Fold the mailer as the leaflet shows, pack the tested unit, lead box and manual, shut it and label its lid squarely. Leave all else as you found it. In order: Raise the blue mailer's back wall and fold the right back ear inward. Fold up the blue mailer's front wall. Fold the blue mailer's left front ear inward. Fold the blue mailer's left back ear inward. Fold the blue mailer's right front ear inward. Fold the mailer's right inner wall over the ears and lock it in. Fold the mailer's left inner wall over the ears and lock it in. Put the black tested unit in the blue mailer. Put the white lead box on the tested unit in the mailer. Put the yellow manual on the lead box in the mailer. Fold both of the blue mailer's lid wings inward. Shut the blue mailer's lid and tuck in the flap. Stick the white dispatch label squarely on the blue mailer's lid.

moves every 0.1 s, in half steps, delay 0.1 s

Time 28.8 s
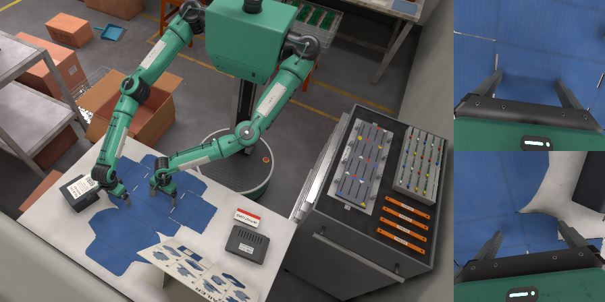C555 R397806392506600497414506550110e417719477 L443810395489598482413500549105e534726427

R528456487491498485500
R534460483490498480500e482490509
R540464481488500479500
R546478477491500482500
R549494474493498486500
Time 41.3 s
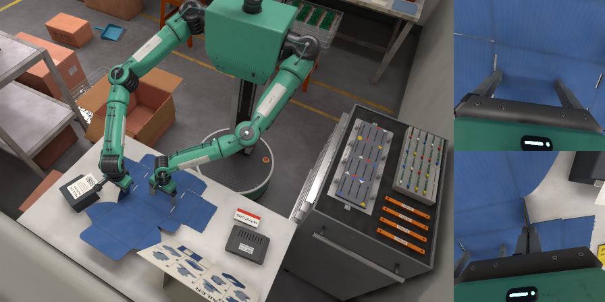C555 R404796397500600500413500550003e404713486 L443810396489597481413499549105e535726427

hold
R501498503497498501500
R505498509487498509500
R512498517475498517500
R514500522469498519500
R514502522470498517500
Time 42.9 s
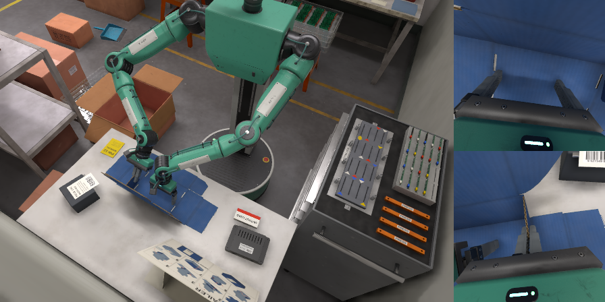C555 R411799411469578446414501551003e391721518 L443810396489598481413500550105e535726427

R510520507
hold
R508520506511498494500
R508532506522498490500
R507546508532500484500
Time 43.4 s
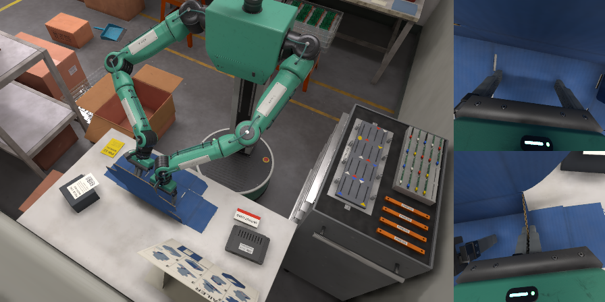C555 R412802413472583451414501550003e391721517 L443810396489598482413499550105e535727427

R505556504535500481500
R501558498536500484500
R498566495534498485500
R495568491527498488500
R494554493519498493500
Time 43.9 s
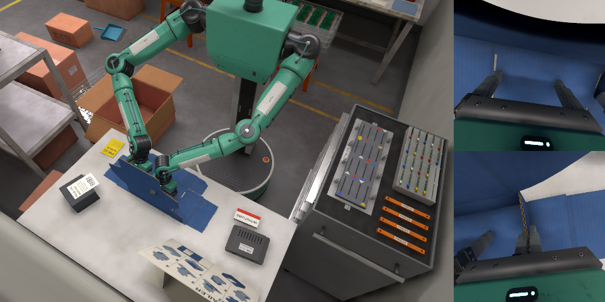C555 R413807414483594469414501551003e393720510 L443810396488597481413499549104e534727428

hold
R495542497
hold
L510524502
R499534502512496497500 L516494509498500495500
R504526506512494497500 L524464520495498496460
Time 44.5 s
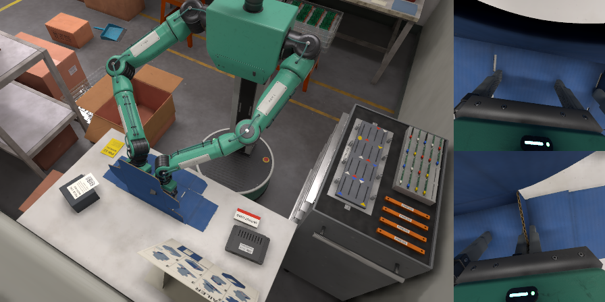C555 R414809414486595473414501551002e394720508 L443810396489597480412499548105e534727428

L536446536488500503460
R507524510510496498500 L547448557480500510460e585498449
L550466574478502514460e577506463
L543478579478502514460e557514482
L536492585479500512463e538522500
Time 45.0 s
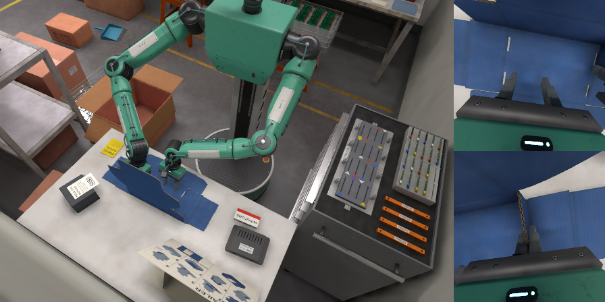C555 R413809413487595473412501548002e393719509 L453800408483593468412501547037e552727417

L530500587480500510500e520526509
R507524510 L527506590480500510500e509530518
L526506587480500510500e503532521
Re510504483 L526506587480500510500e498532528
R507524510508500497500 L525514580481500509500e495534531
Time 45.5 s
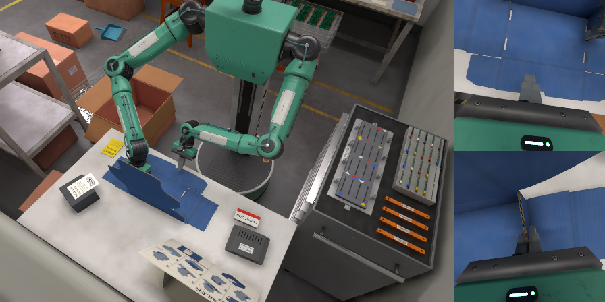C555 R413809413487595473412501548002e393719509 L461800431474583451412500547000e558735419

R507524510503498488500 L516538556488500508500e494534532
R506524511499498478500 L508560526494500504500e497530530
R506524511496498472500 L503546508
R506524511496498472500 L500518500
R507526510499498482500 L491502481
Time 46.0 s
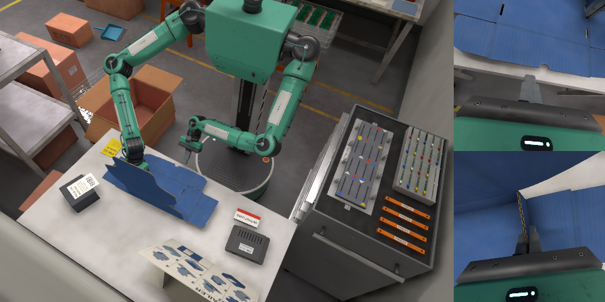C555 R413808413497595468413513547003e392719513 L464809443470576443412500547000e557742427

R507526510505498494500 L485498466
R509526509513498506500 L487494470
R509526509517498516500 L492488483
R509528509519498520500 L497486492
R507526508519498520500 L494482489
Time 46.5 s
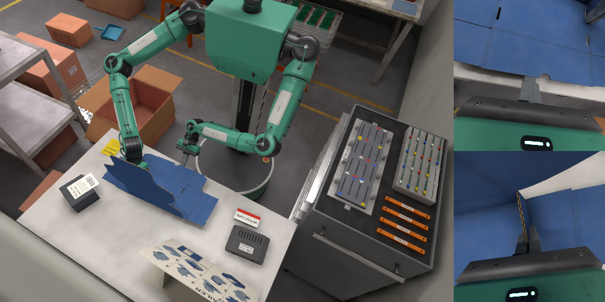C555 R413808413496595469413512548002e392719512 L462808438470577444412500548000e557741425

R507526508515498511500 L488474479e491480485
L480462467
L474462457
L472470452
L472478447
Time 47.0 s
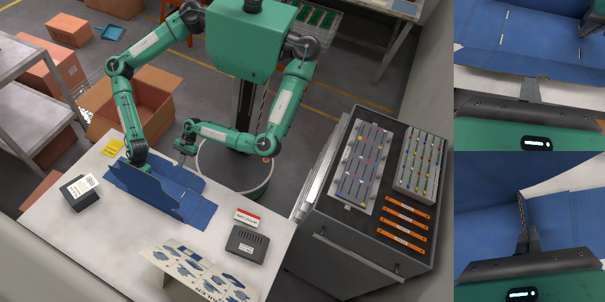C555 R413809413487596474412501548002e394719508 L459801432470577444412500547000e555736422

L472484445e488476488
L474492446e487478490
L473500448e486486496
L476512452e487494500
L480516458
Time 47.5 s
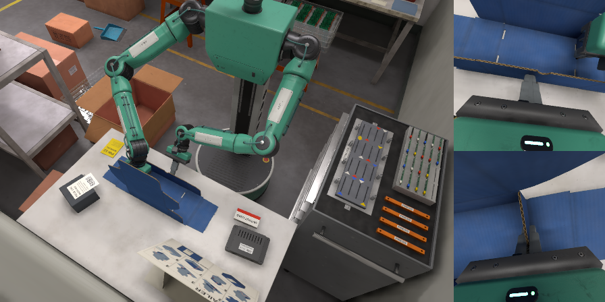C555 R414809413487596474413501548003e394719508 L451799419470577444412500548000e552732420

L490512473
L497504488
hold
hold
hold
L520488529
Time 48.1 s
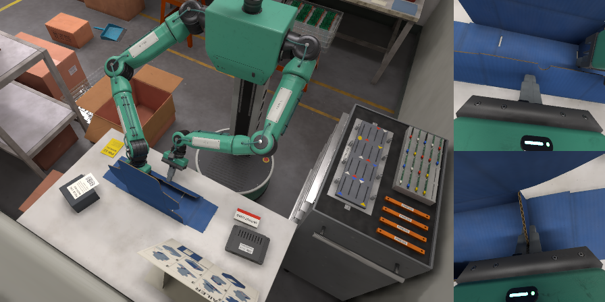C555 R414809413487596474413501548003e394719508 L449801414469577444412500548000e551732420

L541482563e525508494
L559498573e533514495
L565516554500500500500
L577520516505500498500
L584512475509500495500e576494469
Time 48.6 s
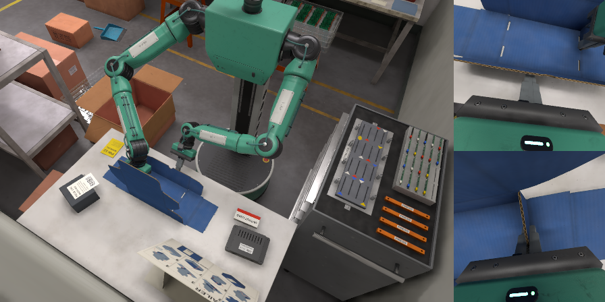C555 R414809413487596474412501548003e394719508 L459800427469576443412500548000e558735419

L590508453511500494500e584480462
L590508449512500492500e585476464
L590506449512500492500e585476469
L580504451511500494500e581474473
L543494454511504501500e558472478
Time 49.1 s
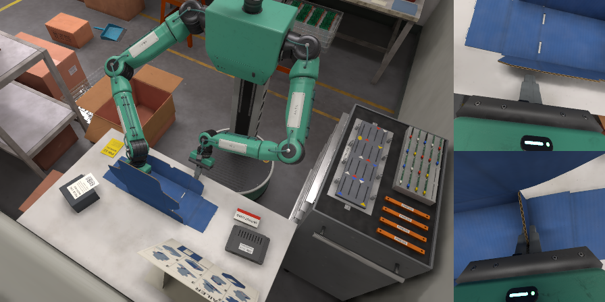C555 R413809413487596474412501548003e394719508 L482803416473583451412500548000e580730411

L504480453511506505500e531470481
L480476458511506505500e508472484
L474478461510504502500e495474487
L467478467509502500500
L460478473510500498500
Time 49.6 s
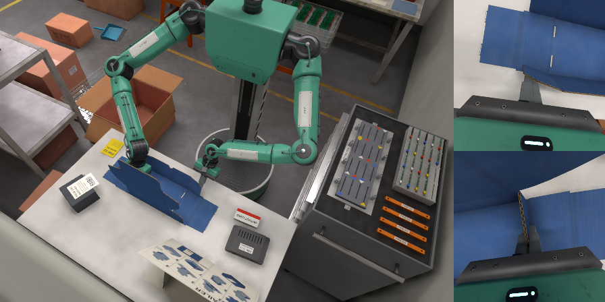C555 R413809413487596474412501548003e393719508 L485799405470587461414493551000e588723406

L452482484508500497500
L449484496506500496500
L450486512503500497500
L452488522503500499500e449496505
L458494534503500499500
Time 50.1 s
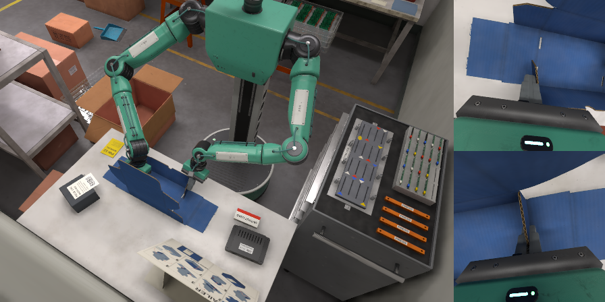C555 R413809413487596474412501548003e394719508 L473795402472590467414492551000e576721405

L463498538
L469506547
L477510549
L487514542
L496516533
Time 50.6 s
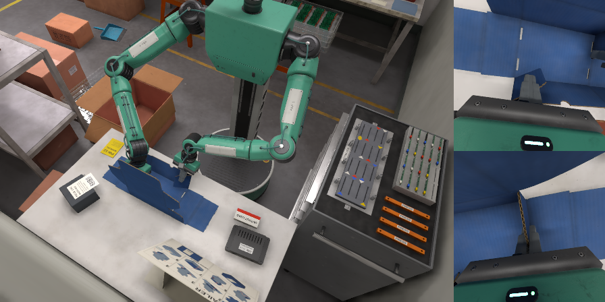C555 R413809413487596474412501548003e393719508 L464795412473591468414492551000e566723409

L500518529e490510508
L502516521
L507494479
L518474433502500501500
L540474413505502503500
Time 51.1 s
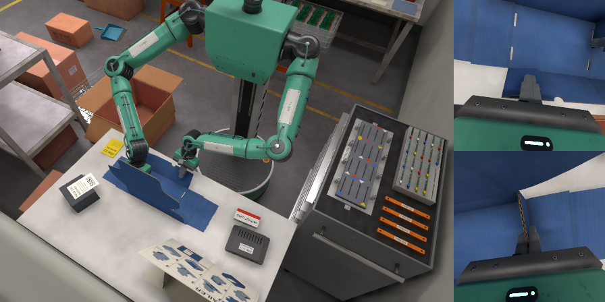C555 R413809413487596474412501548002e394719508 L463799419473591468414492551000e565725410

L561488420509504504540e575472471
L566500423512506508540e582478476
L559506419516506509540e578484483
L553512414515506511540e567488489
L547510412514506513528
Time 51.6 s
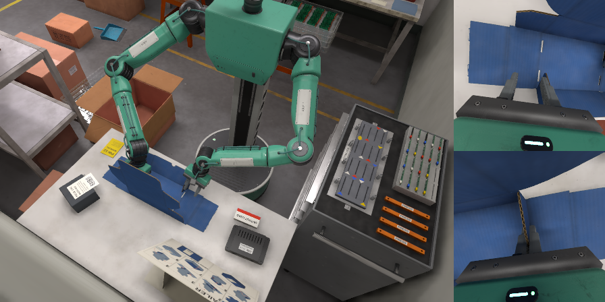C555 R413809413487596474412501548002e393719509 L477795395467592477417483553052e584719404

L544512410514506513500
L540512408514506513500
L519512407509504509500
L494512407505502504500
L470514411502502501500e425508505
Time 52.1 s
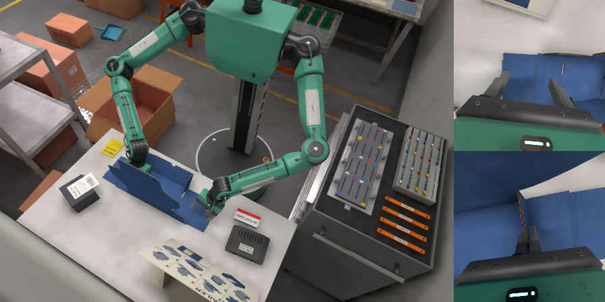C555 R413809413487596474412501548002e393719509 L487798373457590489422469554080e594717403

L456514423e405508509
L433510465e400510516
L424510511e413510517
L457506540
L505502546
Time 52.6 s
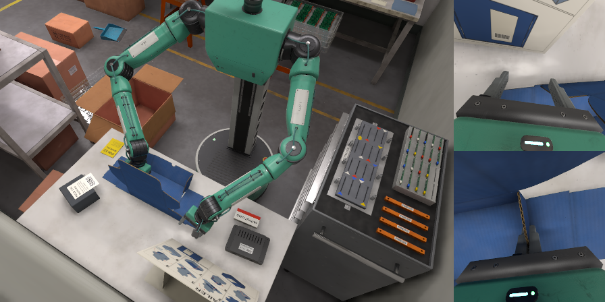C555 R413809413487596474412501548002e393719509 L473802356456589491423467554080e573719405

L528500550
L521500554
L505498555498500499500
L495496555495498497500e507492494
L482494553492498494500
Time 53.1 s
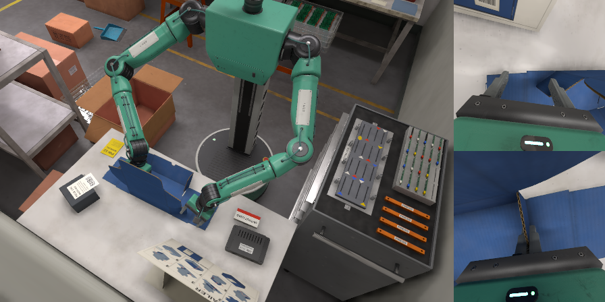C555 R414809413487596474412501547003e393719509 L476802368456589490422468554080e582719404

L476494548488496492500
L467492542485494489500
L460492534482492487500
L451492526482492487500
L444494516484494488500
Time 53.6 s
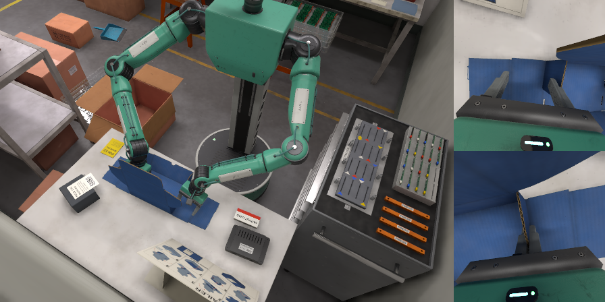C555 R414809413487596474412501548003e393719509 L470800381465591476417482553079e575717404

L443494504485494489500
L447494495487494490500e425492520
L461496489
L474498484
L483500484
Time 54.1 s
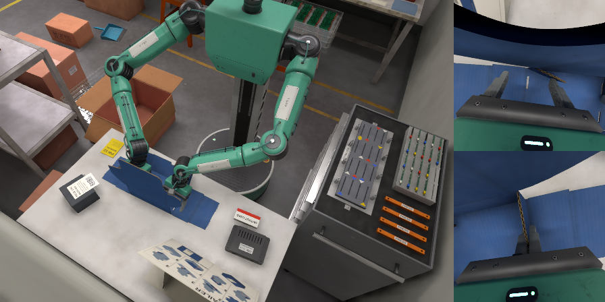C555 R414809413487596474412501548002e393719508 L457799382474590464414495550080e557717409

L486500487
L492500488
L499496497
L520476518497498501500
L543456540494496499500
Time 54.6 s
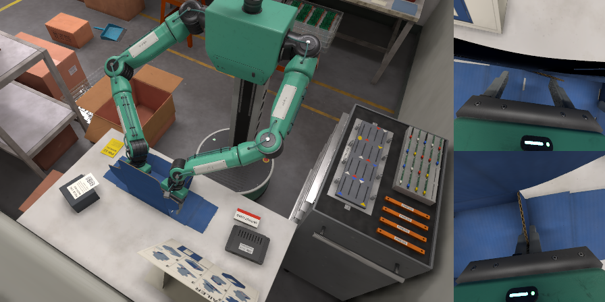C555 R414809413487596474412501548003e393719508 L453799379475590464414496550080e554717410

L549452551490496498500e547476473
L543462555487496499500e533482482
L535504558491498500500e524506496
L533548562496500500480e518532508
L531572561e509546518
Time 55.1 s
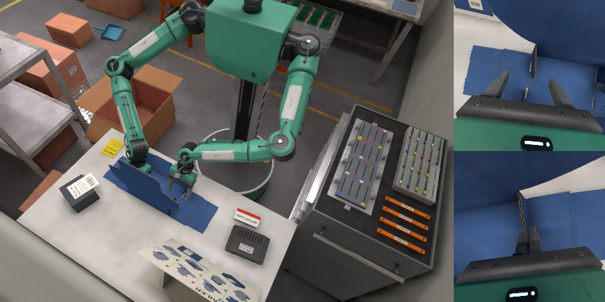C555 R414809413487596474412501548002e394719508 L463791393476587456412500548080e564713405

L528570555e506546520
L517546534e502530514
L508516512
hold
L500500500
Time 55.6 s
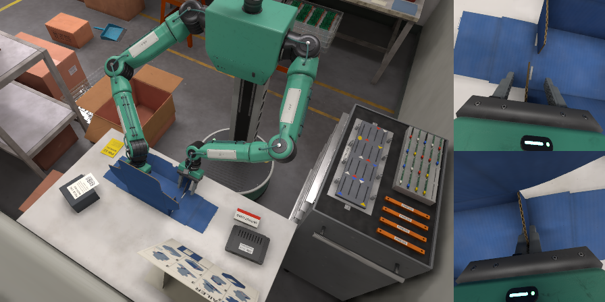C555 R414809413487596474412501548002e394719508 L469804403476586456412500548060e566722408

hold
hold
L500500500
L498502499
hold
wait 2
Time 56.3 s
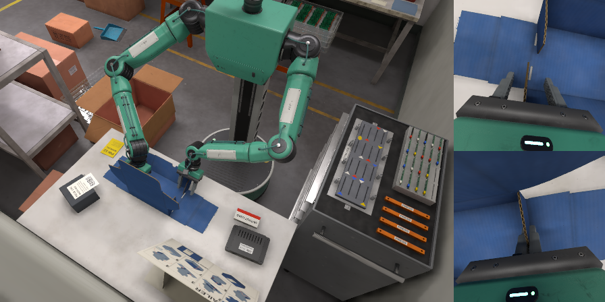C555 R414809413487596474412501548002e393719508 L469805403476586456412500548060e566722408

L492504483
L483506466
L479506459505500498500
R503524508507498499500 L480504462511500494500
R503516508512498497500 L481512465518500491500e467488505
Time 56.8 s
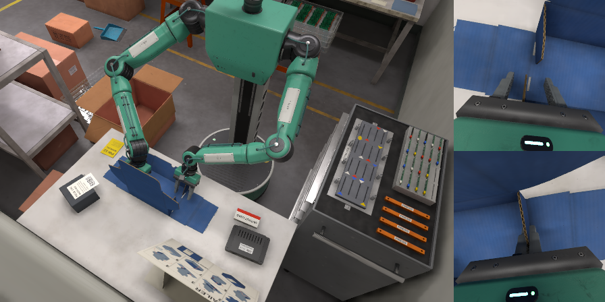C555 R414809413487596474412501548002e394719508 L465806397477588458412500548060e564722409

R504506506515498496500 L484518468520500490470
R506506507515500496500 L488524473521500488500
R506508507 L491524481520500490500
L497516492514500493500
R504510506507498499500
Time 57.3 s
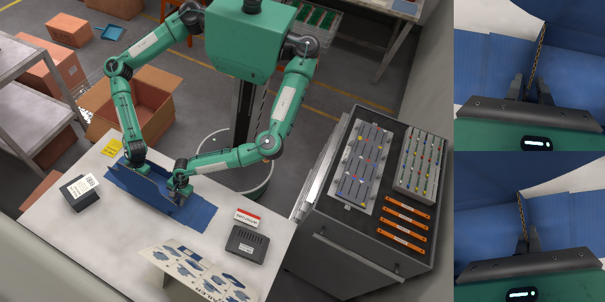C555 R413808413489597478412501548002e394718507 L461810390486596475413500548030e555721411

R505510504 L501508498500500500470
hold
hold
hold
hold
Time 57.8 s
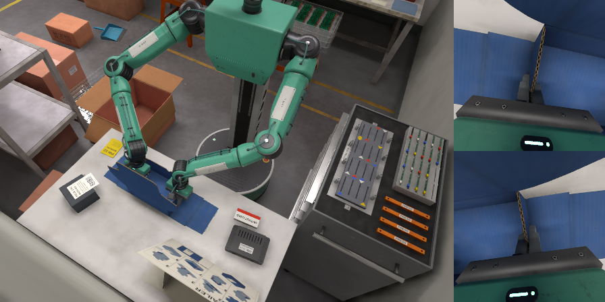C555 R414808414489597478412501548002e394718507 L461810389486596477413499549003e554721412

hold
L504510502
L504512502
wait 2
R503510503506500501528 L503516499496500498500
R505508503504500502500 L503518499496502498500
R511494494495500506500e502496492 L503520499
R518474484482502511500
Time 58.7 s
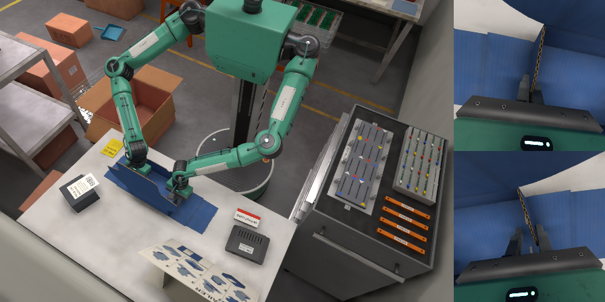C555 R414809414489597479412500548030e394719507 L461810389486596477413499550003e554721412

R523466480475502515500
R526468477474502514500
R531476470481500507500
R536488464490498498500
R534496454494496493500
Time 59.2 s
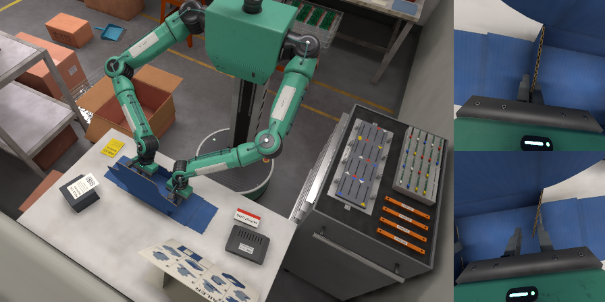C555 R421802408479590461413501549031e394719508 L461810389486596477413499550003e554721412

R526498453496496494500e521502464
R515498458
R503500466
R496500470
R497500472
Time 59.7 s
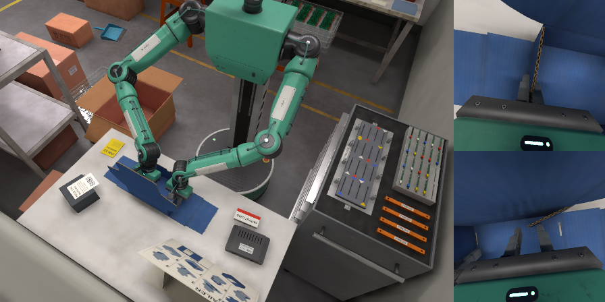C555 R425802397483590459412505548030e398720500 L460810389486596477413499550003e553721412

R499500484
R498496499501500498500
R499476530507500494500
R500454562516500490500
R498436572519500487500e456456537
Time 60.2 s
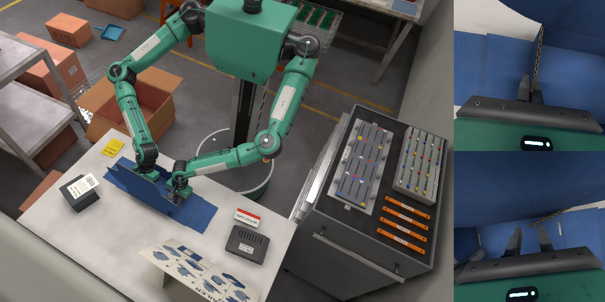C555 R425800397485591461412506548030e398719499 L460810389486596477413499550003e553721412

R495432568518498484500
R490450575515498487500
R484474587511500490500
R482492597511500490500
R482498597509500491470
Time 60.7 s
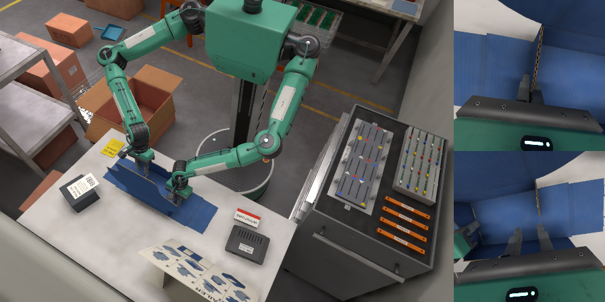C555 R422786419497597474413510548030e387710513 L460810389486596477413499550003e553721412

R483502598509498491500e473478578
R485508594508498493500e476478575
R489520581506500492500e485486561
R493538563505500494500
R497562534
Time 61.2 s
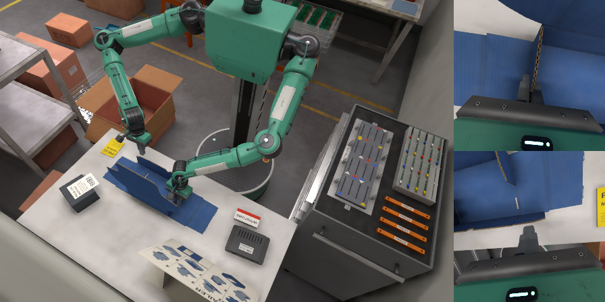C555 R418789443504598480413514548000e381705534 L460810389486596477413499550003e553721412

R500578509
R490554480503500499500
R476518460503500499500
R476496447505500498500
R487496443506500496500
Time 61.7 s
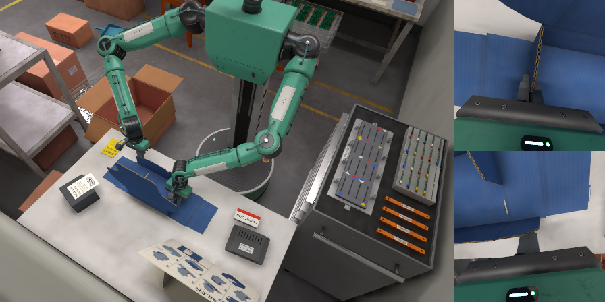C555 R414801441506598482413514548000e383710532 L460810389486596477413499550003e553721412

R500496438505500498500
R512496441505500498500
R527496446506500496500e520506437
R536496451506500496500
R546498462505500498500
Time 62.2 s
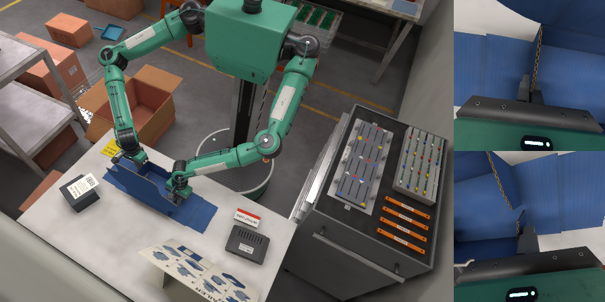C555 R416801427509599488414514549000e387713517 L460810389486596477413500550003e553721412

R555500472505502498500
R561500486505502498500
R564500501503500497500
R559502516
R548502524
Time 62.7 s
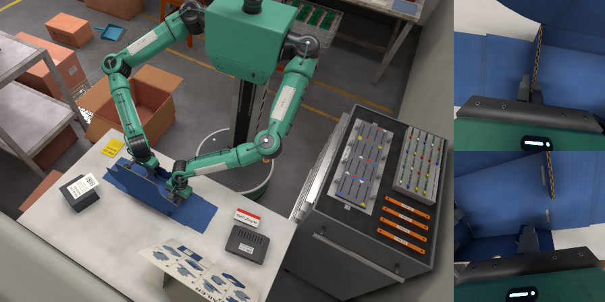C555 R432801422512599492414514550000e392716508 L460810389486596477413500550003e553721412

R529500518
R507496508 L507520499
R477474494
R446448484e483464503
R429436483494500499500
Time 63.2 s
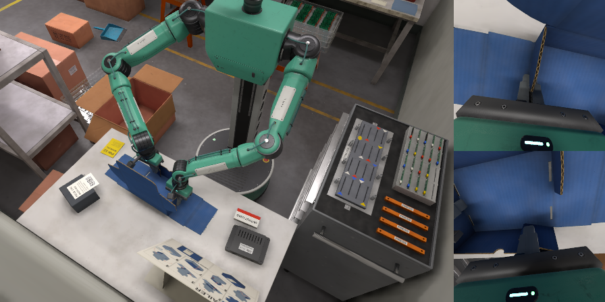C555 R434799424512599492414514550000e392716509 L460810390485596477414499551003e554721412

R427442491489500499500
R421464508487500499500
R416488521488502497500
R410506529488502497500
R410512529488502497500
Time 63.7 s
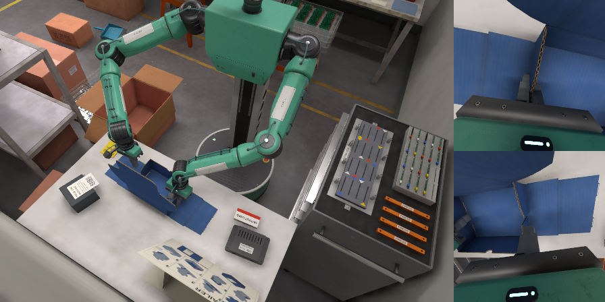C555 R411788425513598483415520549000e385708519 L460810390485596477414499551003e554721412

R411514531490502498500e486490549
R411512531490502498500
R411510530489504499500
R411514530489504499500
R416518529490502498500
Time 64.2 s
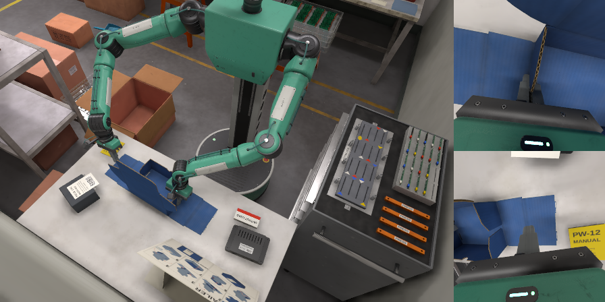C555 R387791433515595472417527548000e381706534 L460810390485596477414499551003e554721412

R427526526491502496500
R457552513491502496500
R488570503494500495500
R503552499
R503518499
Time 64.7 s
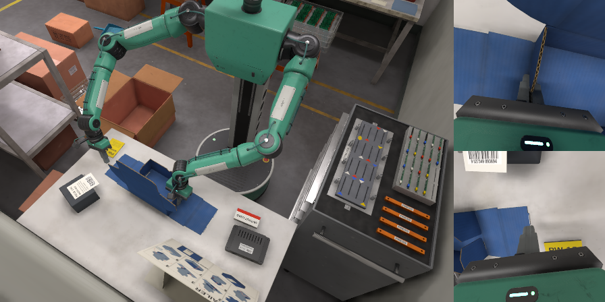C555 R374803437518592465418534547000e382711538 L460810390485596477414499550003e554721412

hold
hold
L507518499501500507500
L507516499507498514500
L507516499510500520500
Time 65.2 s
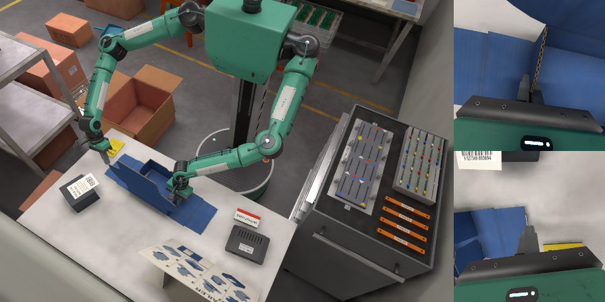C555 R374804437518592465418534547000e383712537 L460810389483596479414495550003e555721412

R504498500498502499500 L505514498510500520500
R510494498492504498500e498496510 L505514498507498514500
R518490495484508497500e496494522
R522486495478510496500
R524486496478510496500 L504516500498500499500
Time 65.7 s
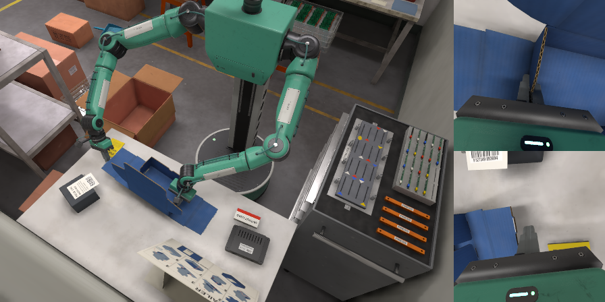C555 R376803436518589457421539547000e382711540 L460810389472595485415483549003e562723410

R524480491485508495500 L504516500494500493500e480496506
R522474490493504492500 L504514500489500486500
R524472487495500491500 L504514500487498481500
R526470486495498491540 L504512500488498483500
R533462480491498487540 L504512500492500490500
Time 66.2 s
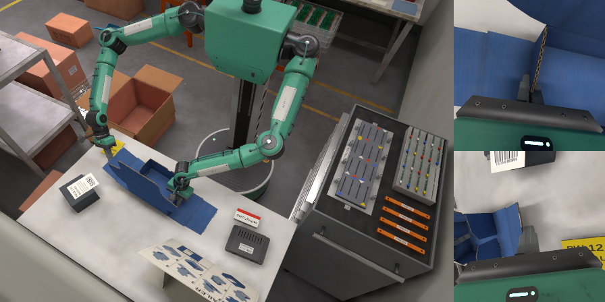C555 R380798434520583447426548547000e382710546 L460810389482596479414494550003e556721411

R541458477489500482540
R551470471488500479540
R560484466488500479535
R561498464487500481500
R555502466488500483500
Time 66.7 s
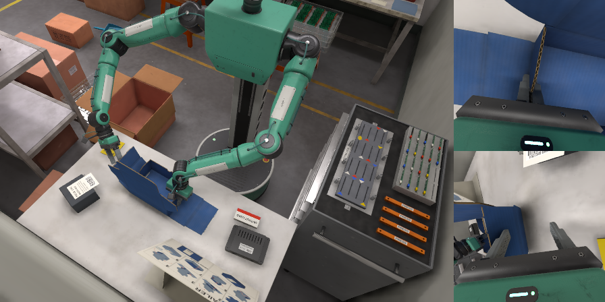C555 R391790428532573440434563541079e383712546 L460810389485596477414499551003e554720412

R552502469488502488500e511526481
R551500471491502491500
R548500472494502495500
R548500472495502497496
R547500471
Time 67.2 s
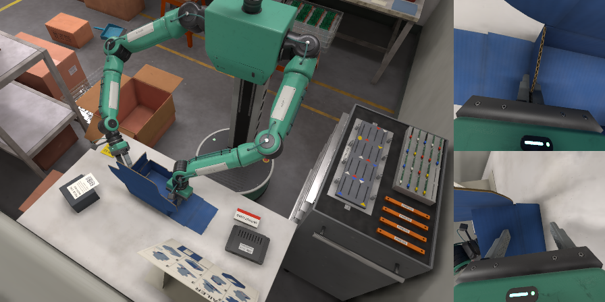C555 R406790419539563432443574536079e385719542 L461810389485596477414499551003e554720412

R546500473499500502492
R548496472503500503500 L504516502
R548496472506498507500e498484453 L502520501
R536502479510498516500
R518508489517500525490
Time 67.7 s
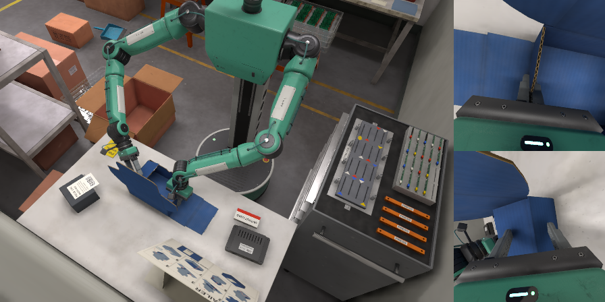C555 R416790413537564433441572537070e386718535 L461810389486596477414499551003e554720412

R506510496519500531500
R504510495519500531500
R503510497519500531500
R502512496521500532495
R501514498520500533500
